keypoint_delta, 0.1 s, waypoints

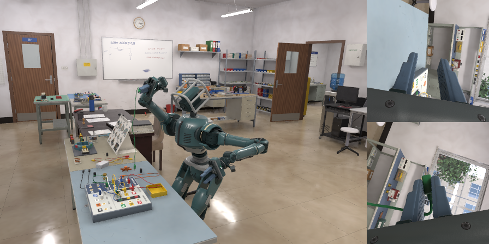R -237 191 1549, -51 15 -84, 35 -86 -37, 12. L 126 613 1313, -70 36 -62, -43 -90 -3, 30. Base. Camera 846, 1 23 97, 100 -2 0

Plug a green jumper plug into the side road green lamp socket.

R500500500504490496496510505 L500500500 B501500500
